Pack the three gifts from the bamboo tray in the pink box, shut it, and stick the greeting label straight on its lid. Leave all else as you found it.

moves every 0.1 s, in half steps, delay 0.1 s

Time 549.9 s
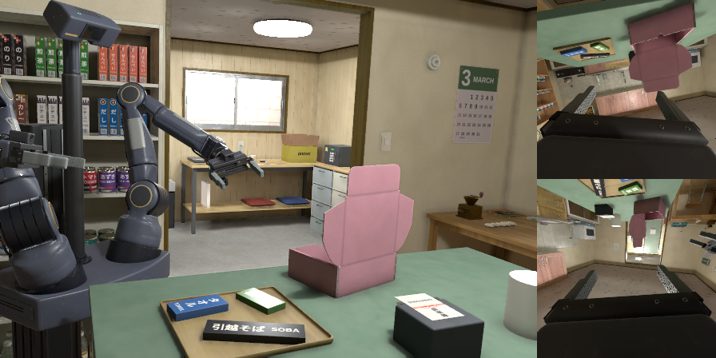C509 R407531471598513511487512598110e327499535 L485551571547530417587473540110e389497632

hold
R500494500 L500494500
R500480500e500482500 L500480500e500482500
R500464500e500464500 L500462500e500464500
R500452500e500454500 L500452500e498456499
R500448500e499458502 L500448500e496458501
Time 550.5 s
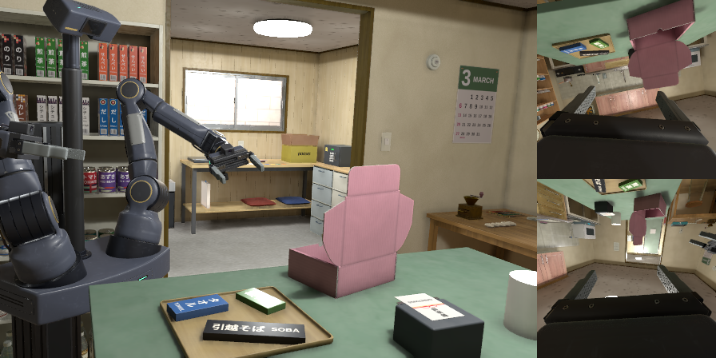C509 R407526471598513511487512598110e327495536 L485546571547530417587473540110e389493632

R498452499e499458502 L500452500e498458499
R500462500e501458498 L500462500e503456499
R500476500e502460494 L500476500e508460501
hold
hold
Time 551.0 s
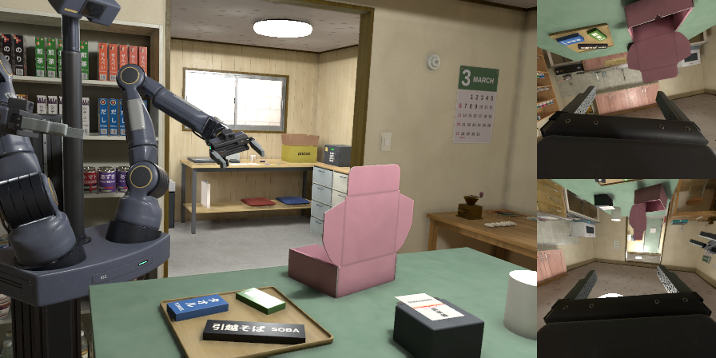C509 R407516471598513511487512598110e327483535 L485536571547530417587473540110e389481632

hold
hold
hold
B500502499
B502507496
L500500500 B505516491
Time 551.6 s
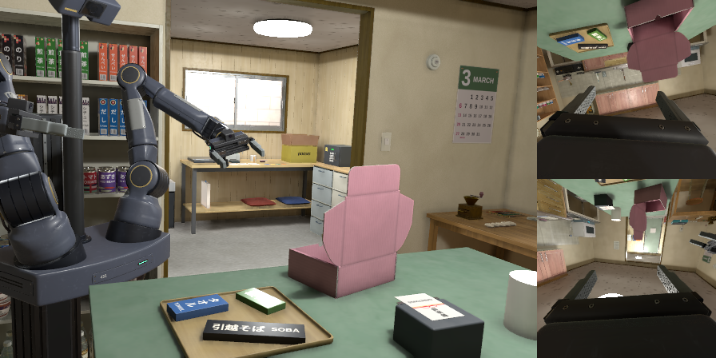C509 R407516471598513511487512599110e327483536 L485536571547530417587473540110e389481632

B508526486
B510535482
B512542478
B514549474
B516556470
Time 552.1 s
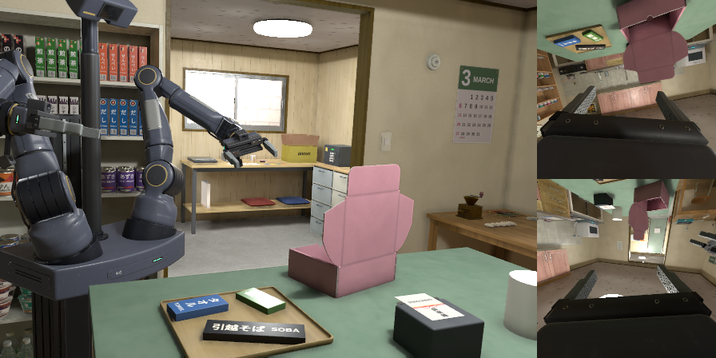C509 R413516482599513505494512599110e340483553 L497536576542530414590473534110e409481645

B518560468
B519564466
B520566464
B521568463
B520567464
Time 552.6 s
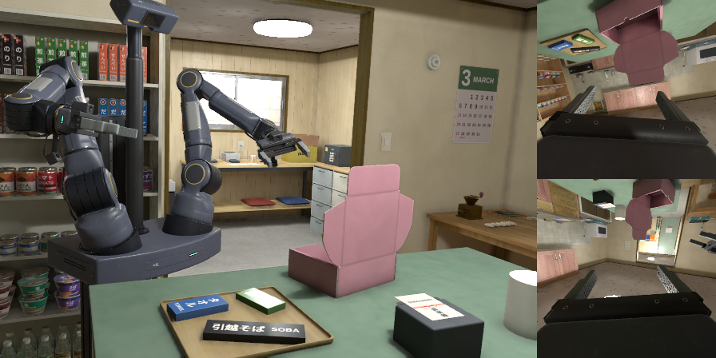C509 R426516499599513494505512599110e359483576 L520536583532530410593473524110e437481660

B520567464
B519565465
B518561467
B517556470
B515548474
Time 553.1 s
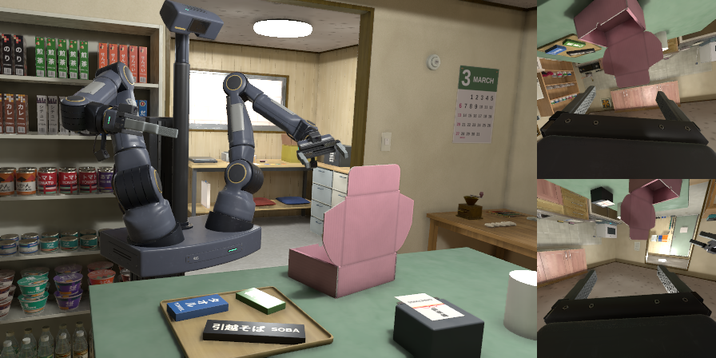C509 R446516518597514480519512598110e392483605 L551536589519530407596473511110e482481677

B513542477
B509533482
B507525487
B504516492
B502507496
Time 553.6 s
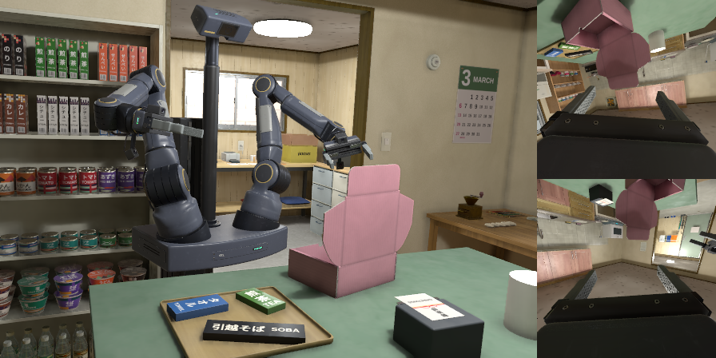C509 R457516526595514473525512596110e407483616 L566536589513530406596473504110e501481681

hold
hold
hold
hold
R505508493497498509462 L503502499511508493460
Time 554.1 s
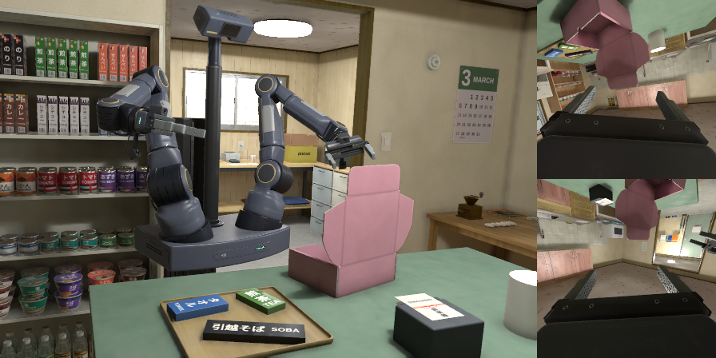C509 R457516526595513473526512596110e407483616 L566536589512530405596473504110e501481681

R505516485494496521500 L503506497522516485460
R510530472489494536500 L506510494536526477460
R513540462484490550500 L511514493547534470460
R516546455482488555500 L515514493551538465460
R516550450479486558500 L515514495551540463460
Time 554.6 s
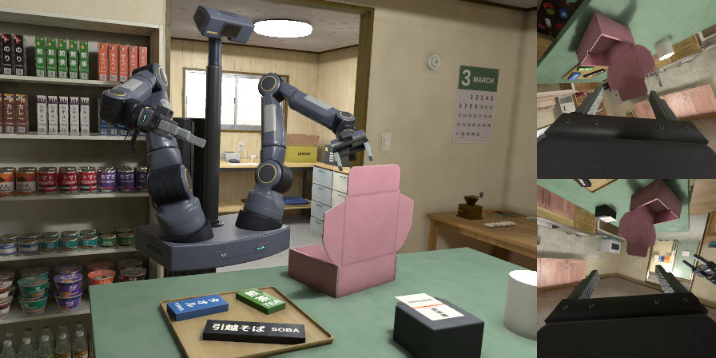C509 R459522521591535476516525596094e407481611 L568538588502551414589460479076e505480678

R516552448475484557500 L516514497551540463469
R516554444473482556500 L518514498552542461500
R518556438474478554500 L520512497550542461500
R518554437473476552500 L522510497548544462500
R519556435471472547500 L524508498548546462500
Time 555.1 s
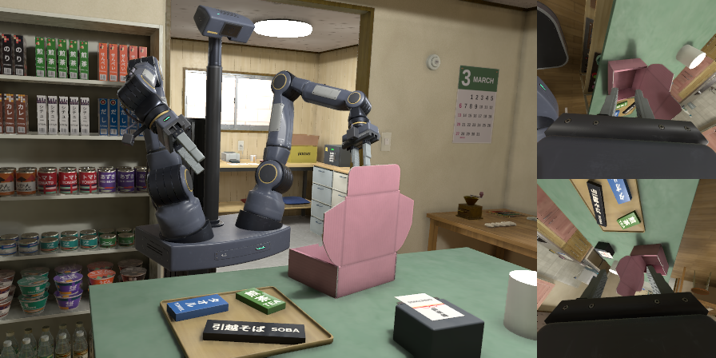C509 R464538505564574476478546586072e407477590 L573542587501587451552458426030e521478671

R522556433467468544500 L527508497546546461500
R522556432466464541500 L528508493544548460500
R524552434468462537500 L529506491541550462500
R523550436467458533500 L533504491539554463500
R524548439468452529500 L536504488536558464500
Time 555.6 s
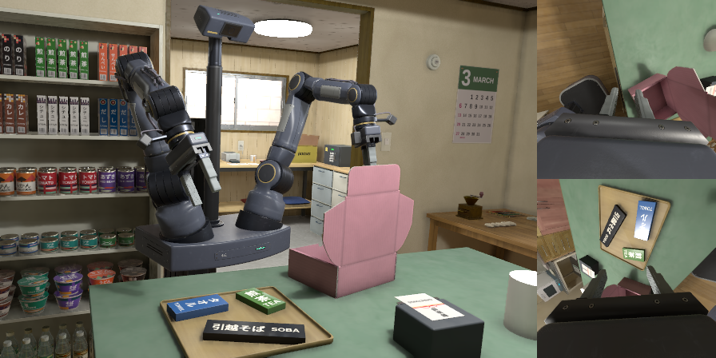C509 R471552487542585469436552556072e407479566 L580544585519597485501484401030e535480662

R523546442470450525500 L536504483533560467500
R521542446470448523500 L535504479530564470500
R522538451472446520500 L538504477524566475500
R521536454472446518500 L538504476518570479500
R519534458474446514500e494534439 L535504474514570486500
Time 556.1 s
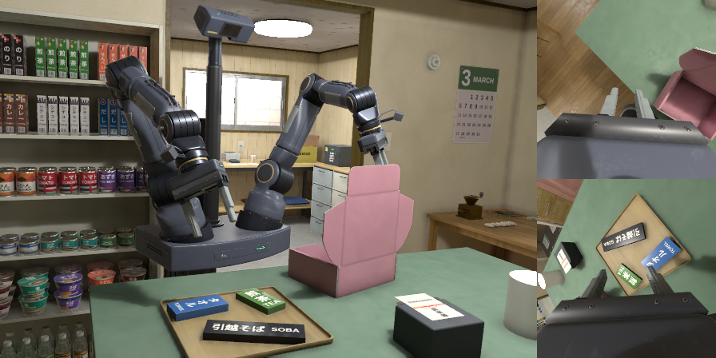C509 R477563473539585465411545510072e408484550 L590545579538592494450515414030e541481657

R520532461476442515500e488540438 L531506473512574491500
R518530462478442513500 L527506473508576496500
R518528466479440512500 L524506475506576500500
R516526467479440512500 L521504478505576504500
R515526469480440510500 L516504478504576508500e541522498
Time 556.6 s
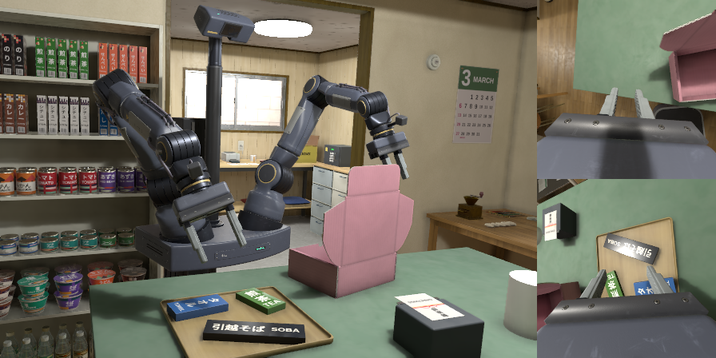C509 R483573461547583471418528449072e405498531 L598547571533591475407525472030e546484656

R516526472480440510500 L514504479502576511500
R516526474482440508500 L512506483501576515500
R516524474482438508500 L510504484500576517500
R516526474484438509500 L509504486502574518500
R515524476484442509500 L508502490501572520500
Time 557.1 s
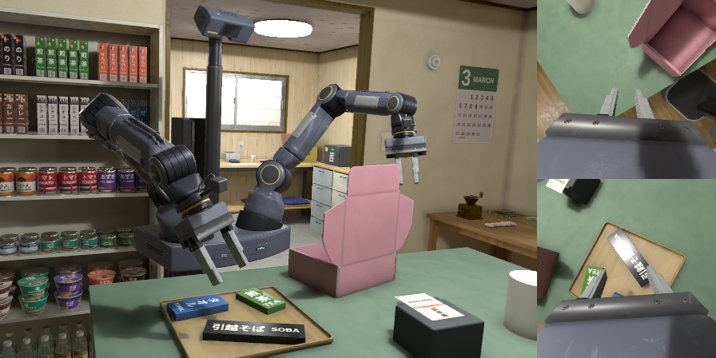C509 R487580453553584485457511410072e405514517 L602548566499594465408513538030e562494652

R513522477487444508500 L505502491501570520500
R508516484490458505500 L504502495500554517500
R505512491492470504500 L501502498502540513500
R501504496495484502500 L499500502502520507500
L497498501500506500500
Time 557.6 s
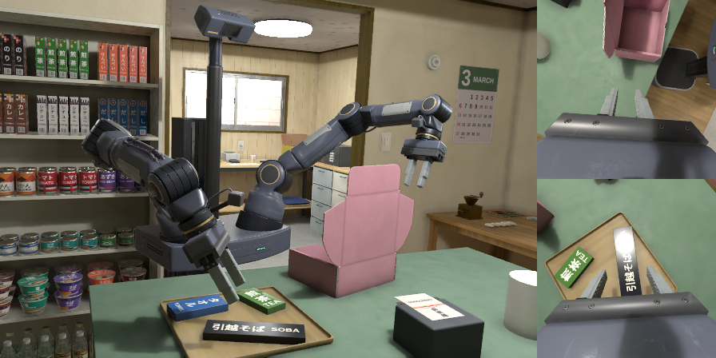C509 R490585448552586497494501400072e410524510 L604549564469591474436500576030e574506641

hold
hold
hold
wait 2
R499496504
hold
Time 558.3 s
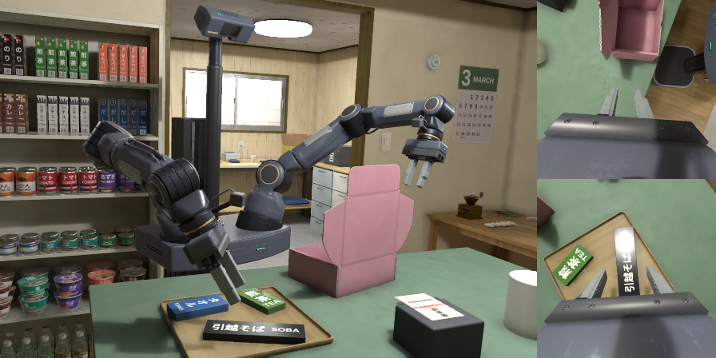C509 R490585448551586498496500400072e410524510 L604549564469591474438500578030e574506640

hold
hold
R506512500
R515528501
R523544500500498500500e514532484
R528552499e517538481
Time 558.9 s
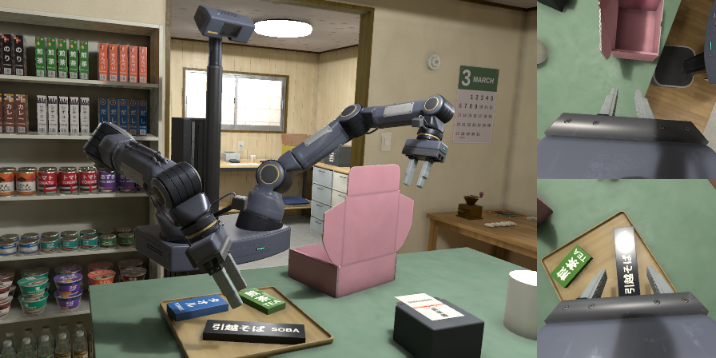C509 R492589448551586498496500400072e412527508 L604549564469591474438500578030e574506640

R528550499
R523540502500500500497
R520532503
R515524501
R508514501
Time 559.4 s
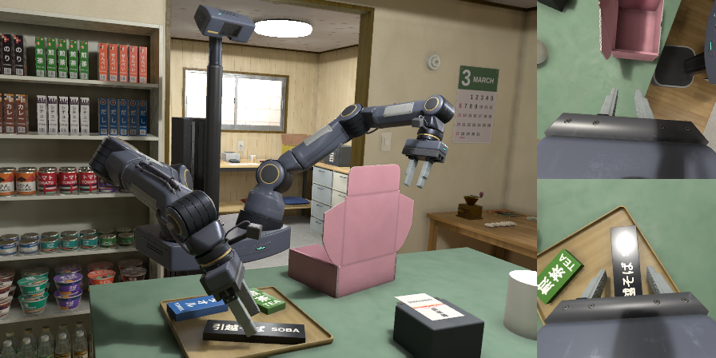C509 R499600448551586499497500400069e416534505 L604549564469591474438500578030e574506641

R504504501500500500497
R499498502
R499498502500500500497
R497498501
R497498501498500499497
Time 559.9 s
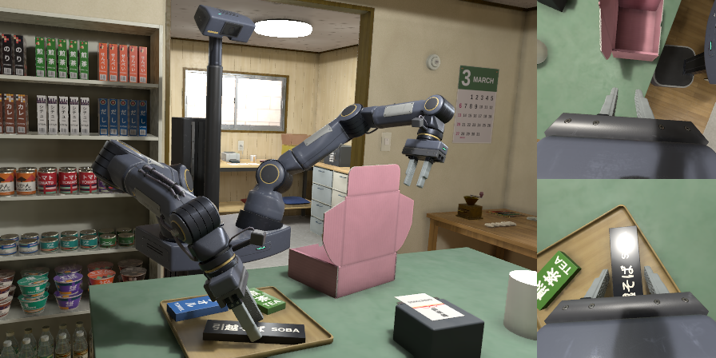C509 R500602448551586499497500400063e417535504 L604549564469591474438500578030e574506641

hold
R499498502500500500497
hold
R499498502500500500497
hold
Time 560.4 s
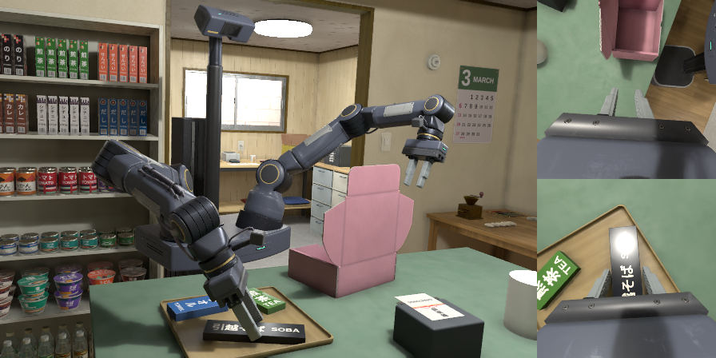C509 R500602448551586498497500400057e417534505 L604549564469591474438500578030e574506641

R499498502500500500497
hold
hold
hold
R501480515500498500500
R502462530500496500500
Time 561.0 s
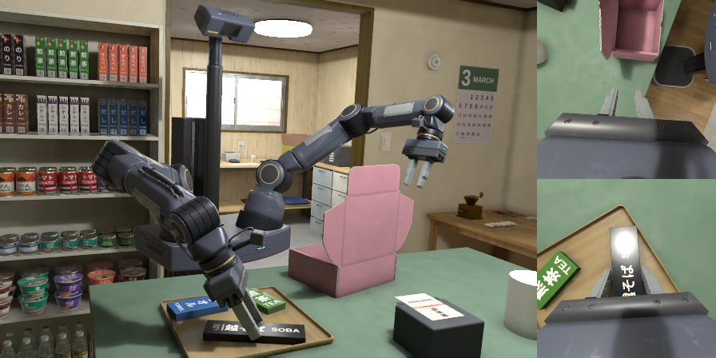C509 R500602448551586498497500400053e417534505 L604549564469591474438500578030e574506641

R508446560500490500500
R513444588500484500500
R518448604500482500500
R520456609500480500500
R527464609501476498500e489468519
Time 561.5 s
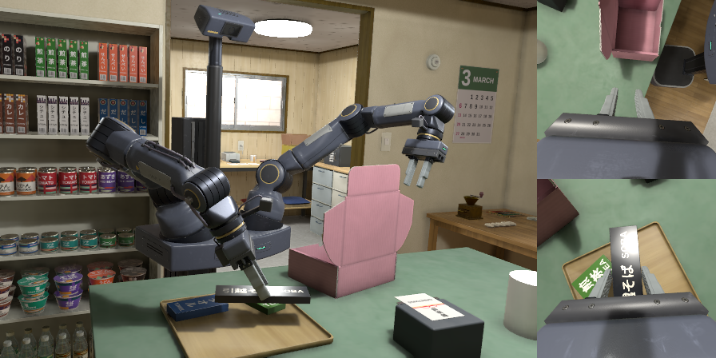C509 R503589468551586504508500400053e412522510 L603549564468591474438500578030e574506641

R532466611501474498500e496476516 L499500502
R539468605500472500500e511480510
R549470600500470500500e527486501
R563472597500466500500e544498490
R573478588500466500500
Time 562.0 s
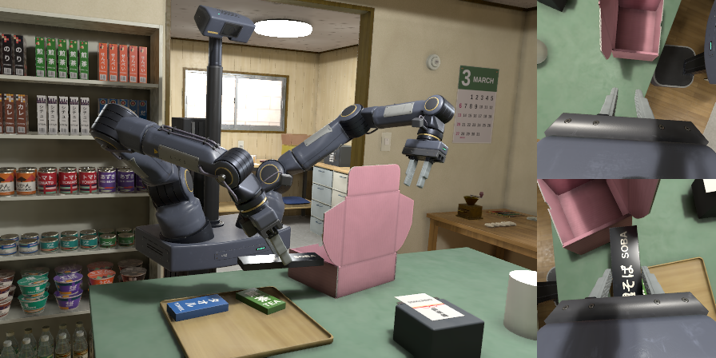C509 R513581495548586517533500406053e413515514 L604549564469591474438500578030e574506640

R583484583501468498500
R585490577501474498500
R586494575500480500500
R584498573500484500500
R586498575500486500500
